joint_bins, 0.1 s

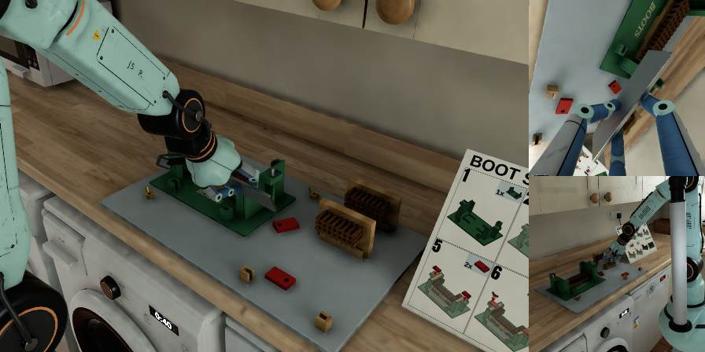R joints -6 -7 136 -10 9 14, 423 38 154, 56 4 -82, 83 -1 56, 18, tips 0 -2 144, 20 15 149, -21 14 147. Torso joints 280. Base. Camera -124 -482 658, 65 54 -53, 64 -77 2

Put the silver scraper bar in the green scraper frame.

115 137 121 96 130 170 26 128 128 128 128 128 128 128 128 128 128 128 128 128
